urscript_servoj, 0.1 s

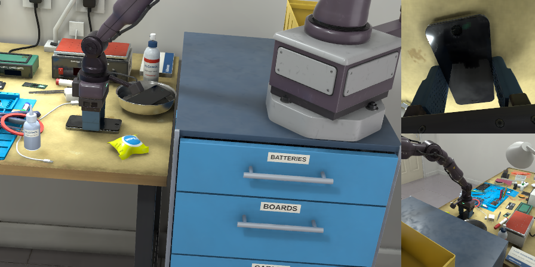R joints -26 92 7 49 -11 39 -9, 443 252 20, 0 0 -100, -68 73 0, 57. Camera -682 1095 711, 61 -65 -45, -70 -71 8
servoj([-0.4596, 1.5994, 0.1221, 0.8628, -0.1915, 0.6867, -0.1491])
rq_move(99)

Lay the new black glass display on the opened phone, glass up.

rq_move(64)
